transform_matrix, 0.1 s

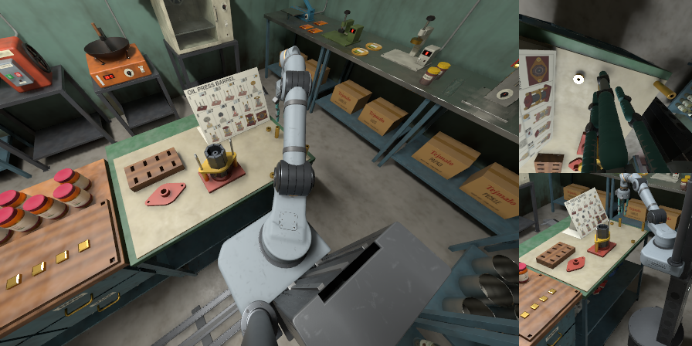R 567 -405 123, 0 -1 -100, -50 -86 1, 42. Base. Camera -1 129 746, 46 -31 -83, -56 -83 0
matrix: 0.863 -0.505 0.004 0.567 -0.505 -0.863 -0.008 -0.405 0.007 0.005 -1.000 0.123; gripper: 0.042
base: 0.000 0.000 0.000

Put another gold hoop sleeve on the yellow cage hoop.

matrix: 0.863 -0.504 0.004 0.566 -0.504 -0.863 -0.010 -0.393 0.008 0.007 -1.000 0.117
